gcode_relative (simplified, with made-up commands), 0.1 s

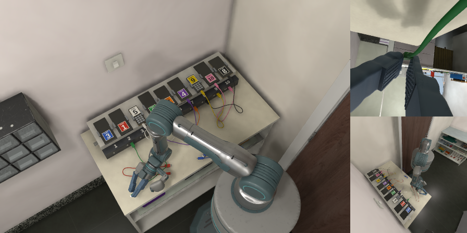R 368 401 859, -24 83 -50, -97 -21 13, 10. Base. Camera -120 429 2403, 42 -24 -88, -55 -84 -3

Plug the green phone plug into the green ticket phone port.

G91 G1 X0.6 Y-0.7 Z20.2 A-0.6 B0.1 C-2.0 S0.0
